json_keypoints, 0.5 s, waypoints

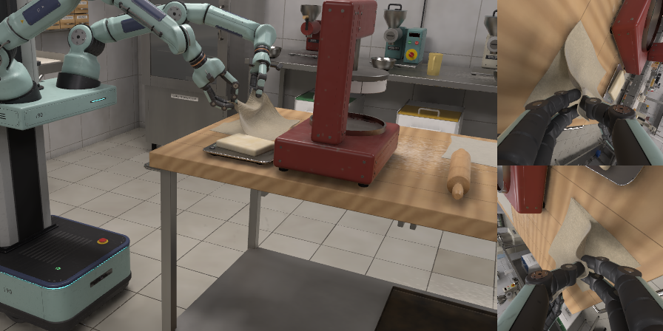R 807 94 988, 45 48 -75, -69 -35 -63, 0, tips 0 -4 175, 15 10 174, -15 9 180. L 826 273 988, 26 -67 -70, 49 -53 69, 0, tips 0 8 178, 15 -8 179, -15 -6 179. Camera 1608 -1515 1384, -39 86 -33, 90 43 5
{"right": {"points": [753.8, 36.1, 1079.0, 814.1, 97.5, 994.7, 800.3, 90.4, 982.1], "thumb": [0.0, -3.5, 175.0], "index": [15.2, 10.0, 174.2], "middle": [-15.2, 8.8, 180.1]}, "left": {"points": [794.5, 353.1, 1071.6, 830.5, 267.5, 994.9, 820.8, 278.2, 981.1], "thumb": [0.0, 8.3, 177.7], "index": [15.2, -7.5, 178.6], "middle": [-15.2, -5.8, 179.4]}}

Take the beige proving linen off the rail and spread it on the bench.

{"right": {"points": [745.4, 47.2, 1063.5, 798.5, 101.2, 969.8, 785.6, 90.8, 958.6], "thumb": [0.0, 14.0, 165.3], "index": [15.2, 6.1, 172.5], "middle": [-15.2, -14.4, 169.0]}, "left": {"points": [785.7, 339.3, 1060.4, 814.0, 265.9, 969.2, 806.4, 280.5, 957.3], "thumb": [0.0, -15.8, 165.1], "index": [15.2, 9.3, 170.9], "middle": [-15.2, 13.0, 170.2]}}
